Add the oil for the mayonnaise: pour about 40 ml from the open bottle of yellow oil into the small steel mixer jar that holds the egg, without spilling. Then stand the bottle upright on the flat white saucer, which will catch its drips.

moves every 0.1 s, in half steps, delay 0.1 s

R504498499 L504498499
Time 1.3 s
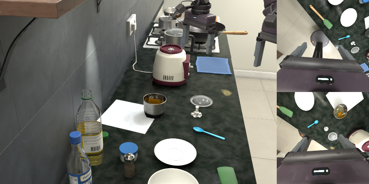C528 R553598515500600500444500583110e614522562 L590585433500600500444500583110e668506405

R498504501499498503500
R488512502497496508500
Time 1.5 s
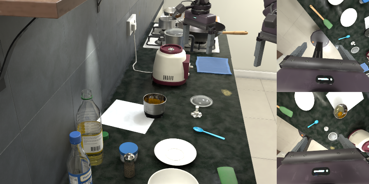C528 R553598515500600500444500583110e614522562 L590585433500600500444500583110e668506405

R472524500492494514500
R454538498488492520500
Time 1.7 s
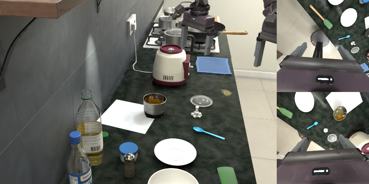C528 R551600516496600498442500582110e614523563 L591585433500600500444500583110e668506405

R442548495487490527500 L503500501
R436550491486490531500
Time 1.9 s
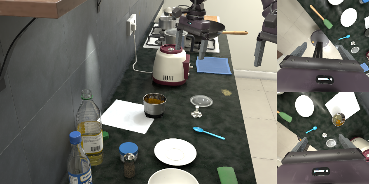C528 R545605515488599493440499580110e612527567 L591585433500600500444500583110e668506405

R433546481484494532500
R432542473483498534500
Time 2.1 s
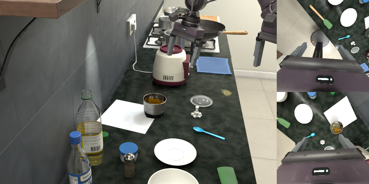C528 R537611514477597487437496578110e611533571 L590585433500600500444500583110e668506405

R432536464483500534500
R436530456485504534500e469536510
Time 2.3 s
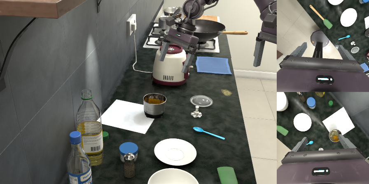C528 R527617510463590479438493578110e607541574 L590585433500600500444500583110e668506405

R438522451485510534500e463534504
R440516446484514532500e453542501
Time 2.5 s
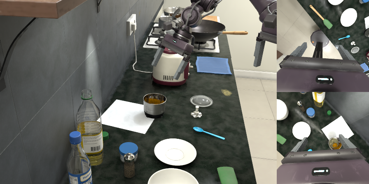C528 R522619506454586477440490580110e606542575 L590585433500600500444500583110e668506405

R443510443484516530500
R446504437486518529500
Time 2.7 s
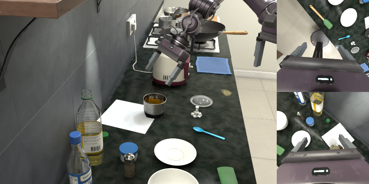C528 R515621500443578474446488583110e601547575 L590585433500600500444500583110e668506405

R452498437487520527500
R460496441487520522500
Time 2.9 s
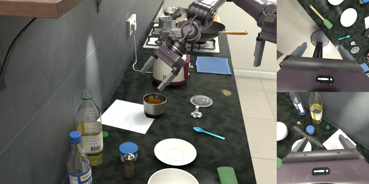C528 R509621493434571475453488588110e594554574 L590585433500600500444500583110e668506405

R462496446487522522500
R460498442487522522500e446666455
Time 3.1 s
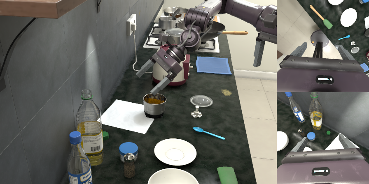C528 R503621485425562478464489593110e583576571 L590585433500600500444500583110e668506405

R456500436486524525500e455642440
R451502429487524527500e465608432
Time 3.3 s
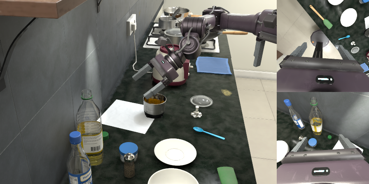C528 R497621478418554482473492596110e578592565 L590585433500600500444500583110e668506405

R450512433488522524500e475572441
R451520442488520520500e475534452
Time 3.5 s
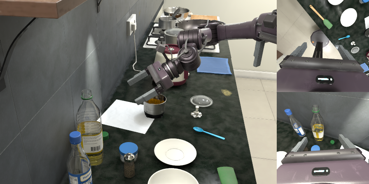C528 R493622472413548486480493598110e576598561 L590585433500600500444500583110e668506405

R453528452488518518500
R454534464491514516500
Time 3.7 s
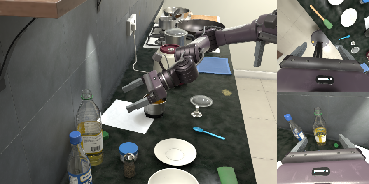C528 R487625466410542490488497599110e573603555 L590585433500600500444500583110e668506404

R457540478494510513500
R468534489497506510500
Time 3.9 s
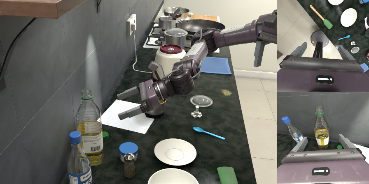C528 R482630462407537494493499600110e570603550 L590585433500600500444500583110e668506404

R481524496
R492510501
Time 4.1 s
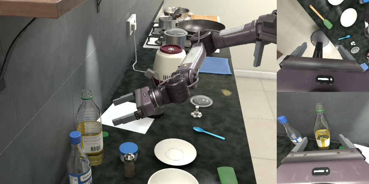C528 R478634461406534496495499600110e567603545 L590585433500600500444500583110e668506405

hold
hold
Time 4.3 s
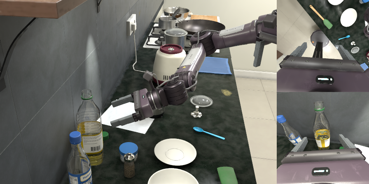C528 R477635461406534496495500600110e567603545 L590585433500600500444500583110e668506405

hold
hold
hold
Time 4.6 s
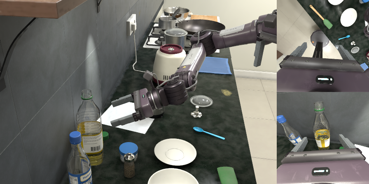C528 R478635461406534495495500600110e567603545 L590585433500600500444500583110e668506405

R504498499
R506498498
hold
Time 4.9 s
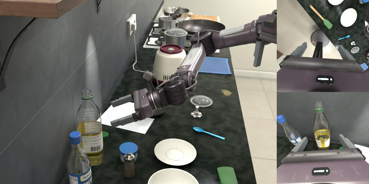C528 R477635461406534495495499600110e567603545 L590585433500600500444500583110e668506405

hold
R493502498
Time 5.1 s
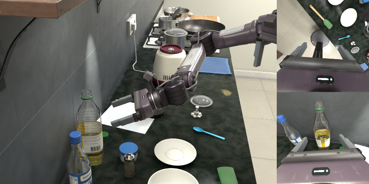C528 R478635461406534495495500600110e567603545 L590585433500600500444500583110e668506405

R480508499
R460516496
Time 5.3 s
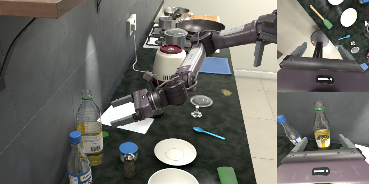C528 R476636461406534495495500600110e567604544 L591585433500600500444500583110e668506405

R442522495
R436526495
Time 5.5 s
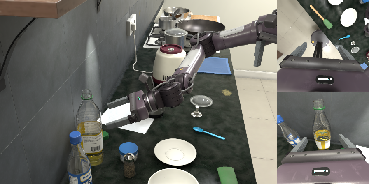C528 R472637461406534495495499600110e566605542 L591585433500600500444500583110e668506405

R438524494
R447520495
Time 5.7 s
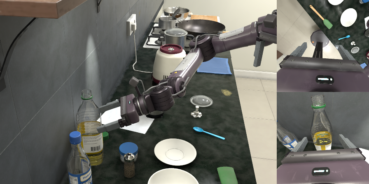C528 R465640460406534496495499600110e565606538 L590585433500600500444500583110e668506405

R460514496
R476508499
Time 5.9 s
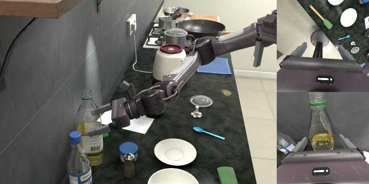C528 R458643460406534496495499600110e564608533 L590585433500600500444500583110e668506405

R487504499
R496500500
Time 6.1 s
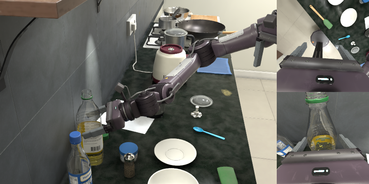C528 R454645459406534495495499600110e563608530 L590585433500600500444500583110e668506404

hold
hold
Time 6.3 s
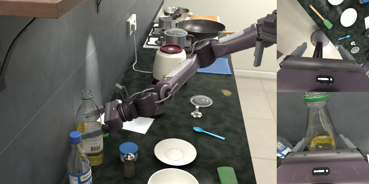C528 R454645459406534495495499600110e563609530 L590585433500600500444500583110e668506404

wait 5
R503496501500500500494
hold
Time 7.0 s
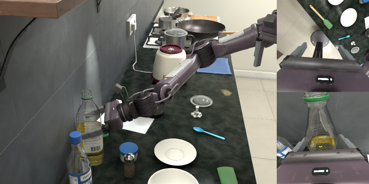C528 R454645459406534495495499600110e563608530 L590585433500600500444500583110e668506404

hold
hold
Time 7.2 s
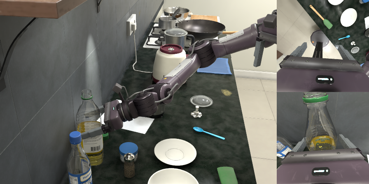C528 R454645459406534495495499600110e563608530 L590585433500600500444500583110e668506404

R504496499498500501494
R504496499498500501494
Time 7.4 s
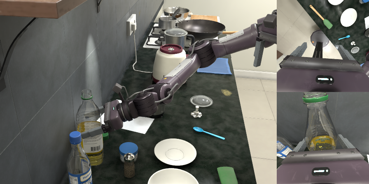C528 R454645459406534495495500600102e563609530 L590585433500600500444500583110e668506405

R504498499500500500494
R504498500500500500494
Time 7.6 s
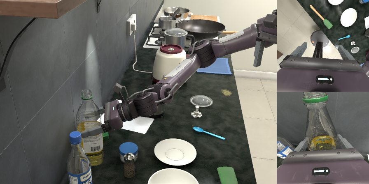C528 R454645459406534495495500600096e563609530 L590585433500600500444500583110e668506405

R504496500500500500494
R504496500500500500494
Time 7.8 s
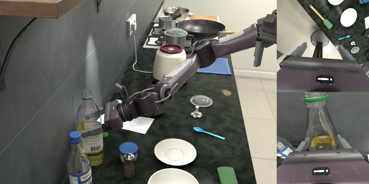C528 R454645459406534495495500600090e564609530 L590585433500600500444500583110e668506404

R504498499500500500494
R502498499501500502494
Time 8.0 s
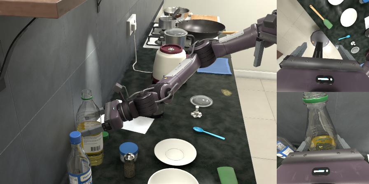C528 R454645459406534495495500600084e564609530 L590585433500600500444500583110e668506404

R502496499501500502494
R503498501500500500494
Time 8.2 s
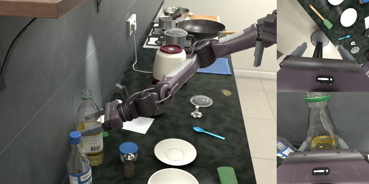C528 R454645459406534495495500600079e563609530 L590585433500600500444500583110e668506404

hold
R504498500500500500494
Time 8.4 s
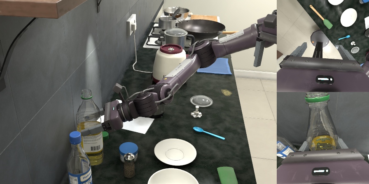C528 R454645459406534495495500600077e563609530 L590585433500600500444500583110e668506405

hold
R503498501
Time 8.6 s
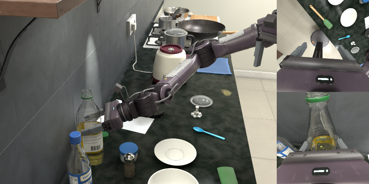C528 R454645459406534495495500600075e564609530 L590585433500600500444500583110e668506405

R503498501502500499494
hold
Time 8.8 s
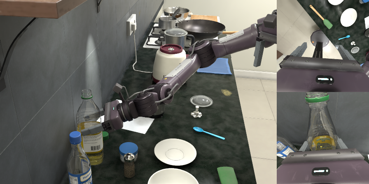C528 R454645459406534495495500600075e564609530 L590585433500600500444500583110e668506405

R503498501500500500504
hold
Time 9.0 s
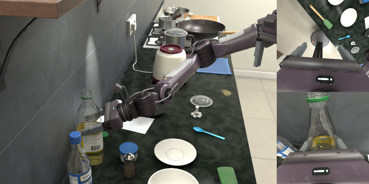C528 R454645459406534495495500600074e563609530 L590585433500600500444500583110e668506405

hold
R504486500
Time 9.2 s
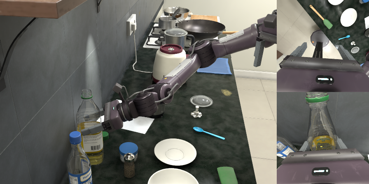C528 R454645459406534495495500600073e564609530 L590585433500600500444500583110e668506405

R509472501
R513444499
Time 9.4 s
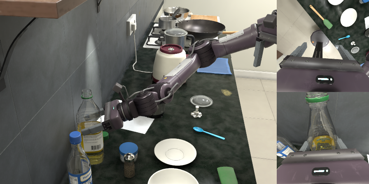C528 R454644460406535495495500600073e564609530 L590585433501600500444500583110e668506405

R520426501e494478517
R530408505
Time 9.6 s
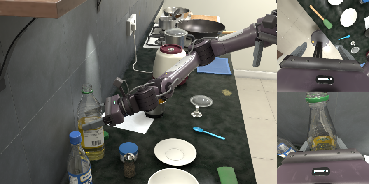C528 R456636460406535495495500600073e563606534 L590585433501600500444500583110e669506404

R543402511499502503500
R558412522496502501500
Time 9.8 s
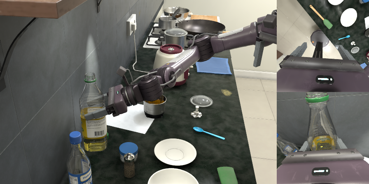C528 R460626461406535496495500600073e564604538 L590585433501600500444500583110e669506404

R571432534494500500500
R584458545494500500500
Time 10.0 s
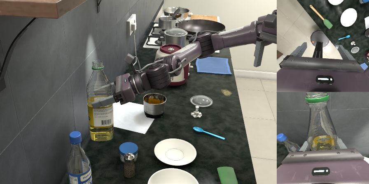C528 R467618464406535495495502600073e567603545 L590585433501600500444500583110e669506405

R591480551494502502500e535476572
R592494554490504502500
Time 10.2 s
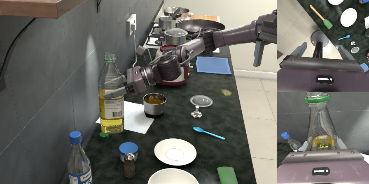C528 R475617469406535494495504600073e569603549 L590585433501600500444500583110e669506405

R592500554483504500500
R591502551476506499500
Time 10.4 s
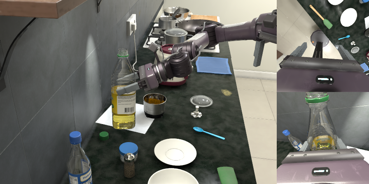C528 R484617475406534494497509600073e573599557 L590585433501600500444500583110e669506405

R587500548470508499500
R576500541467508498500
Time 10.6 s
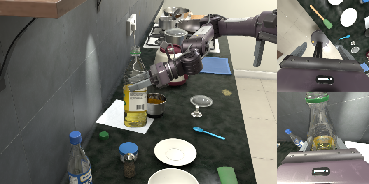C528 R494617480406534492499519598073e578592565 L590585433501600500444500583110e669506405

R565502535464506497500
R553504531463506497500e528386517
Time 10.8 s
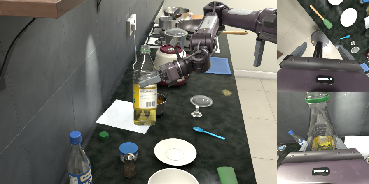C528 R503618485407534489502535594073e584573572 L590585433501600500444500583110e668506404

R544506526463508499500e526408505
R537510524463506499500
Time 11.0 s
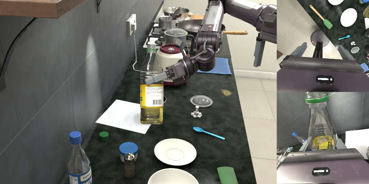C528 R508619488406533487504548588073e587562572 L590585433501600500444500583110e668506404

R534518521464504497500
R524520518464504497500
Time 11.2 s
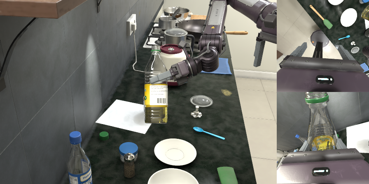C528 R511621491407532484506559580073e588554571 L590585433500600500444500583110e668506404

R517524517463502499500
R512528515462502502500
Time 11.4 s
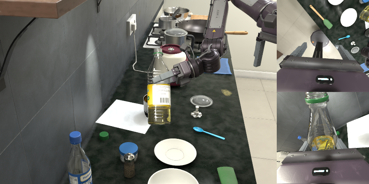C528 R513624493407531480508570571073e587553570 L590585433500600500444500583110e668506405

R508532514462502502500
R503534514461502500500
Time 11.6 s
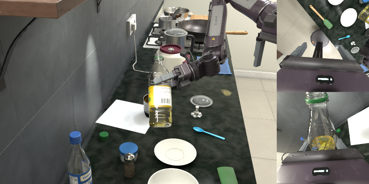C528 R514627494407528478508577564073e585555570 L590585433500600500444500583110e668506405

R502536512461500500500
R505540509461500500500
